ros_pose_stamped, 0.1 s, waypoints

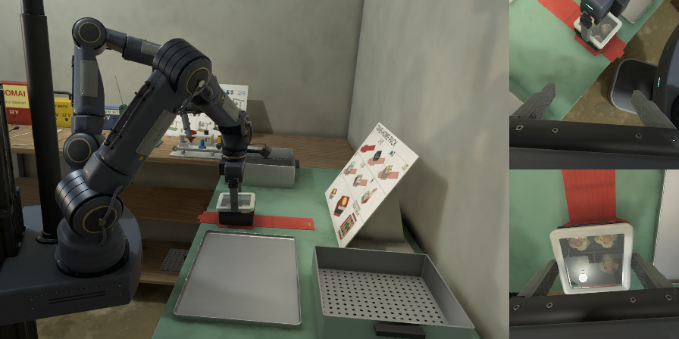R 447 -24 66, 8 3 -100, -39 -92 -6, 104. L 409 175 214, 10 -46 -88, -98 -21 0, 110. Base. Camera 79 -1072 507, 35 89 -30, 93 -36 5
right_pose: {position: {x: 0.4470, y: -0.0241, z: 0.0662}, orientation: {x: -0.978, y: 0.202, z: -0.038, w: 0.024}}
right_gripper: {position: 0.1037}
left_pose: {position: {x: 0.4094, y: 0.1753, z: 0.2140}, orientation: {x: 0.753, y: -0.611, z: 0.189, w: 0.153}}
left_gripper: {position: 0.1100}
base: {forward: 0.0000, left: 0.0000, turn_left: 0.000}

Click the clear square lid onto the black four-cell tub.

right_pose: {position: {x: 0.4518, y: -0.0232, z: 0.0607}, orientation: {x: -0.979, y: 0.203, z: -0.030, w: 0.020}}
right_gripper: {position: 0.0970}
left_pose: {position: {x: 0.4095, y: 0.1755, z: 0.2139}, orientation: {x: 0.756, y: -0.608, z: 0.189, w: 0.150}}
